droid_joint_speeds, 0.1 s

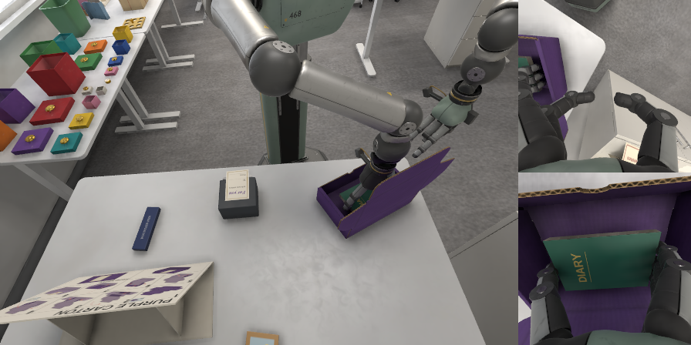R joints 88 3 -114 71 -66 5 62, 559 -2 854, 0 0 -100, -12 99 0, 126, tips 0 -79 143, 23 76 145, 0 76 145, -23 76 145. L joints 104 42 -118 107 -69 4 70, 505 234 946, 0 0 -100, -11 99 0, 26, tips 0 22 129, 23 -102 129, 0 -21 130, -23 -102 129. Torso joints 789. Base. Camera 844 -374 1566, -57 11 -81, 33 94 -11

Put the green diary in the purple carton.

[-0.13, -0.08, -0.06, -0.19, 0.08, -0.02, -0.08, 0.03, 0.000, 0.000, 0.000, 0.000, 0.000, 0.000, 0.000, 0.000, 0.000, 0.000, 0.000, 0.000, 0.00, 0.00, 0.00, 0.00, 0.00, 0.00, 0.00, 0.79, 0.000, 0.000, 0.000, 0.000, 0.000, 0.000, 0.000, 0.000, 0.000, 0.000, 0.000, 0.000, 0.000, 0.000, 0.000, 0.00]
